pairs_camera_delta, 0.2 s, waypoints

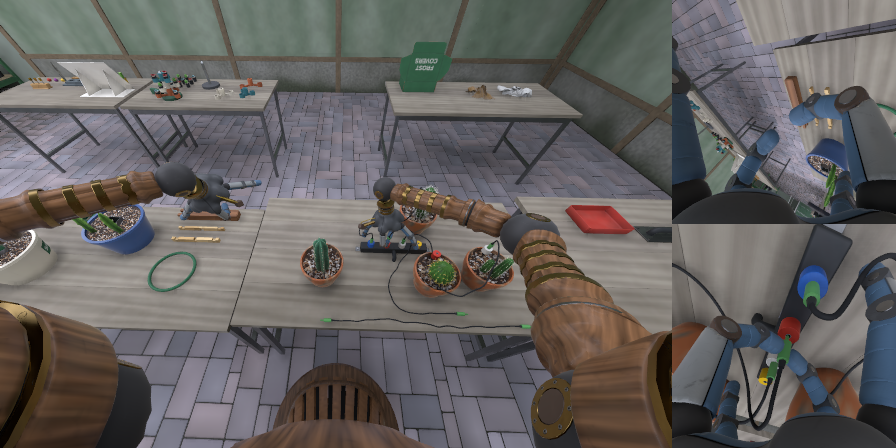R 232 72 987, 21 70 69, 46 -69 56, 8, tips 0 -14 163, 116 0 177, 0 14 163, -115 0 177. L -414 -85 817, -11 7 99, 45 89 -2, 25, tips 0 22 163, 144 0 159, 0 -23 163, -140 0 163. Base. Camera 889, 0 -63 -77

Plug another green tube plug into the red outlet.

R: position x=+0 y=+2 z=+3 rotation rx=-0.1 ry=+0.6 rz=+0.3 grip=-8 thumb thumb_x=+0 thumb_y=+6 thumb_z=-4 index index_x=+0 index_y=+0 index_z=+0 middle middle_x=+0 middle_y=-10 middle_z=-7 ring ring_x=+0 ring_y=+0 ring_z=+0 | L: position x=+0 y=+0 z=+1 rotation rx=-0.2 ry=+0.3 rz=-0.2 grip=+1 thumb thumb_x=+0 thumb_y=+0 thumb_z=+0 index index_x=+2 index_y=+0 index_z=-2 middle middle_x=-1 middle_y=-1 middle_z=+0 ring ring_x=-4 ring_y=+0 ring_z=-4 | base forward=+0 left=+0 turn_left=+0.0
